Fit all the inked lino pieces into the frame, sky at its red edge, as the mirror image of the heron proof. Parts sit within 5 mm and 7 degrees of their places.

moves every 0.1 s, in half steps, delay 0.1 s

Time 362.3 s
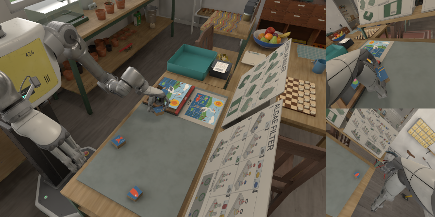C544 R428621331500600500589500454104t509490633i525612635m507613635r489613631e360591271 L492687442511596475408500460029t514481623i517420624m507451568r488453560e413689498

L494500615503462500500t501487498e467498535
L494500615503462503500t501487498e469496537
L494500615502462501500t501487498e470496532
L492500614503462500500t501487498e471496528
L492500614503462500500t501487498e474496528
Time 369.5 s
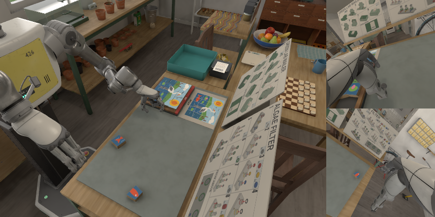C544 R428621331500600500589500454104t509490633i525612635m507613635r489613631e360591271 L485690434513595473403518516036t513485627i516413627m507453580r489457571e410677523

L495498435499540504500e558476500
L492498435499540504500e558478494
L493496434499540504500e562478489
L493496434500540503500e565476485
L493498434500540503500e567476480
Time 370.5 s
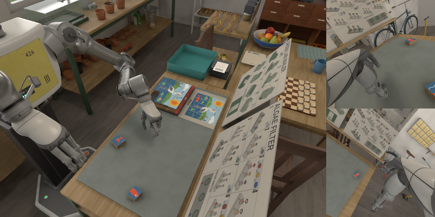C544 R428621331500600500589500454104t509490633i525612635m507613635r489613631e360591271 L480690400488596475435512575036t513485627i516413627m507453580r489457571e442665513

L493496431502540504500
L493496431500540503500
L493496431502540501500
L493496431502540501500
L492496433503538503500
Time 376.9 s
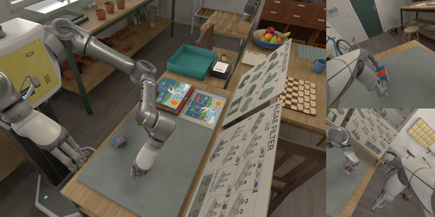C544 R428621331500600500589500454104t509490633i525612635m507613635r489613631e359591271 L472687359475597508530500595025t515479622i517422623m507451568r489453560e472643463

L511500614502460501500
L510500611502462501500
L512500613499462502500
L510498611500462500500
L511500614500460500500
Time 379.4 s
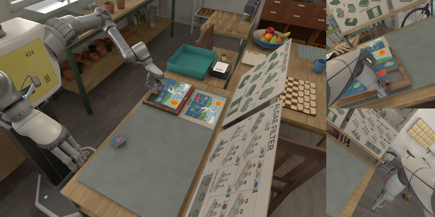C544 R428621331500600500589500454104t509490633i525612635m507613635r489613631e360591271 L486689481491597476406500535025t515479622i517422623m507451568r489453560e404621563

L497500500
hold
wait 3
L497498497
hold
L497498497
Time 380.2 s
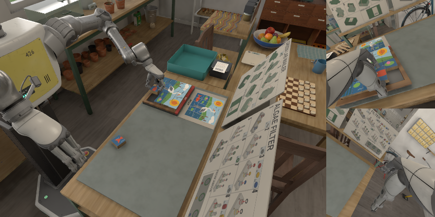C544 R428621331500600500589500454104t509490633i525612635m507613635r489613631e360591271 L486689481491597476406500535025t515479622i517422623m507451568r489453560e404621563

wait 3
L496500499
L496504499499498502500
L496506499
L497508500
L497510500
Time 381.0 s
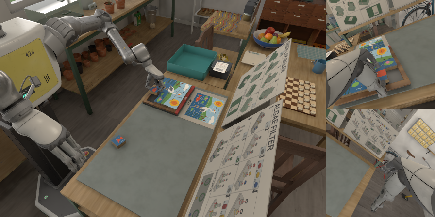C544 R428621331500600500589500454104t509490633i525612635m507613635r489613631e360591271 L485691481490596475406499534025t515479622i517422623m507451568r489453560e404623563

L500508500
L503508503498500496500
L503506505498500493500
L499506504495500488500
L495506503491500479500
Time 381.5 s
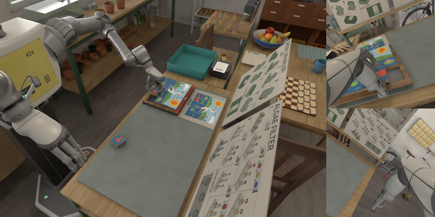C544 R428621331500600500589500454104t509490633i525612635m507613635r489613631e360591271 L486693481493596474406503534025t515479622i517422623m507451568r489453560e401627562

L489510504486498473500
L488510505486498470500
L490506505490500478500
L494502500
hold
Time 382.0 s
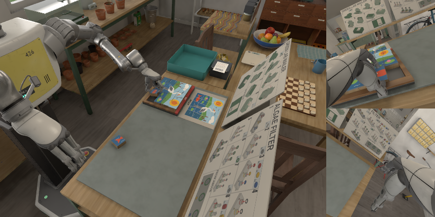C544 R427621331500600500589500454104t509490633i525612635m507613635r489613631e360591271 L485695482513593465409525532025t515478622i517422623m507451568r489453560e386641559

hold
L498498499i501510498
Lt501496499i501504499
L501498498t500501500i500500499
L501496498i500499500
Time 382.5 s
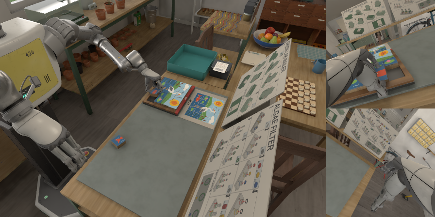C544 R428621331500600500589500454104t509490633i525612635m507613635r489613631e360591271 L486696482513593465409525532026t515479622i517422624m507451568r489453560e386641559

L501492498t500501500
L500486500i500499500
L497478500t500502500i500498500
L496472499t499503501i499496500m500501503r500501503
L493474489t500502501m500501506r500501505
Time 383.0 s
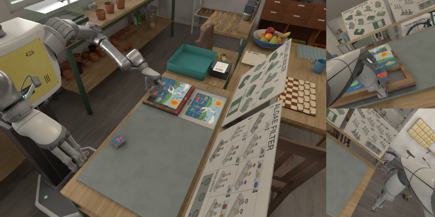C544 R428621331500600500589500454104t509490633i525612635m507613635r489613631e360591271 L486693482513593465409525532029t515481622i517419624m507451568r489453560e387639560

L488482477502504501500m500500506r500501506
L476490454502508504500m500500507r500501506
L466494435503510505500m500500506r500501505
L458496414503512505500m500501505r500502504
L452496402502514507500m500501503
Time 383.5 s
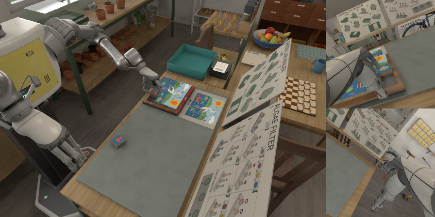C544 R428621331500600500589500454104t509490633i525612635m507613635r489613631e360591271 L481690471508594466410522537031t514482623i516417624m507452578r489455569e391642558

L449496396504516508500r500501502
L449498399504516508500m500500501
L449498399504516508500
L449498396504516508500e589520463
L449500393504516508500e646456477
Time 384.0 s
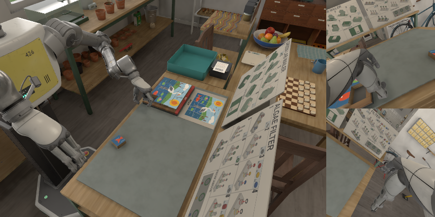C544 R428621331500600500589500454104t509490633i525612635m507613635r489613631e360591271 L468690445498595469414514550031t514482623i516417624m507453580r489457571e406653549

L449504396504516508500e684410472
L451510403506516508500e670428448
L451512403505516510500e624490422
L448510401505516510500e582544407
L448508401504516508500e560564399
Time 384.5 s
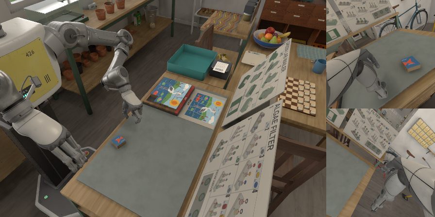C544 R428621331500600500589500454104t509490633i525612635m507613635r489613631e360591271 L455692418488596475421506561031t514482623i516417624m507453580r489457571e441647533

L456502416503514505500
L466500432505512504500
L478498455
L484498473500504503500
L491498489
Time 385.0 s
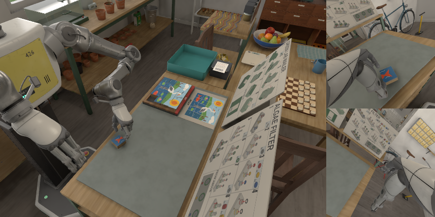C544 R428621330500600500589500454104t509490633i525612635m507613635r489613631e360591271 L446693401482596480427501568031t514482623i516417624m507453580r489457571e448657517

hold
L500498500500500500500
hold
hold
hold
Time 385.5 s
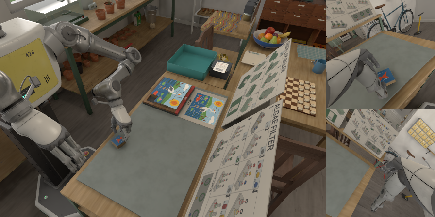C544 R428621331500600500589500454104t509490633i525612635m507613635r489613631e360591271 L445693400481596480428500569031t514482623i516417624m507453580r489457571e449657515

hold
hold
L497498503
hold
hold
L499500502
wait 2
L495506496t499502502i500497504
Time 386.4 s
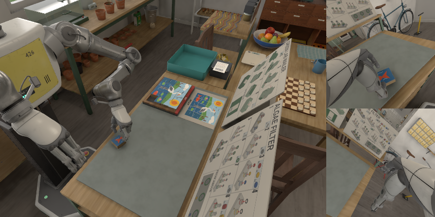C544 R428621331500600500589500454104t509490633i525612635m507613635r489613631e360591271 L445693400481596480428500569031t514482623i516417624m507453580r489457571e448657515

L492514491
L490520487
L492522488t499501502
L494524495t500501501
L496522499
